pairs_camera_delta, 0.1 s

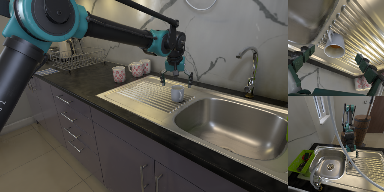R 162 -51 941, 17 69 70, -94 -9 31, 116. Camera 441, -5 -91 -41

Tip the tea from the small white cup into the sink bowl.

position x=+7 y=+22 z=+22
